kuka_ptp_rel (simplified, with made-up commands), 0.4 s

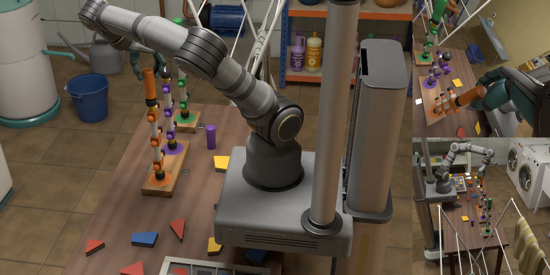R joints 136 -38 103 85 4 102 113, 392 -128 371, 0 0 -100, -86 -51 0, 28, tips 10 19 105, 20 59 105, 6 60 105. Torso joints 589. Base. Camera -20 1079 1069, 18 -79 -58, -98 -19 -4

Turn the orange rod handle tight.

PTP_REL {A1 -31.88, A2 18.04, A3 -15.73, A4 17.65, A5 -20.34, A6 -22.36, A7 -16.37}
GRIP(31.6)
SET_thumb({thumb_x 2.3, thumb_y 0.3, thumb_z 0.0})
SET_index({index_x 0.0, index_y -0.5, index_z 0.0})
SET_middle({middle_x 0.0, middle_y -0.5, middle_z 0.0})
